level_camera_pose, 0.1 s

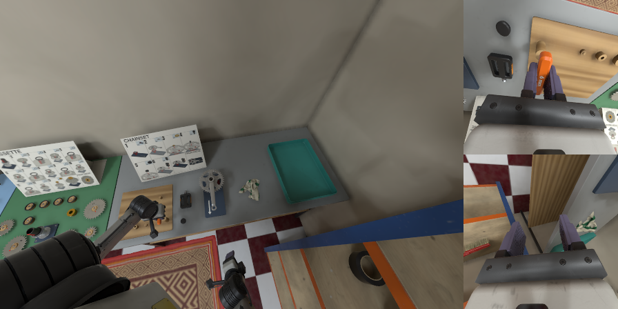R 12 859 -23, 4 88 47, -50 -39 77, 60. L -361 826 167, 0 100 0, -98 0 -20, 15. Base. Head 35 57. Camera 949, 0 84 54, 100 0 0
R503715244504588547450461577060 L410706292500600500402500480015 B500500500 E500500

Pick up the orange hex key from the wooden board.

L410705292500600500402500480000 E501500
